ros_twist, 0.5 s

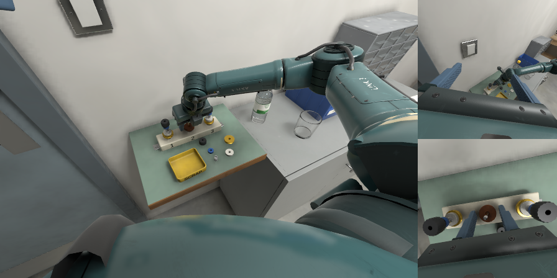R 543 -184 58, 36 2 -93, 4 -100 -1, 50. L 435 90 476, 67 -67 -33, -73 -68 -10, 110. Base. Head -27 49. Camera 99 -36 511, 58 -30 -75, -46 -89 0

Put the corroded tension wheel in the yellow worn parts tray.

right_twist: {linear: {x: 0.000, y: 0.000, z: 0.020}, angular: {x: 0.00, y: 0.00, z: 0.00}}
right_gripper: {position: 0.030}
left_twist: {linear: {x: 0.000, y: 0.000, z: 0.000}, angular: {x: 0.00, y: 0.00, z: 0.00}}
left_gripper: {position: 0.110}
cmd_vel: {linear: {x: 0.000, y: 0.000}, angular: {z: 0.000}}
head: {pan: 0.00, tilt: 0.00}
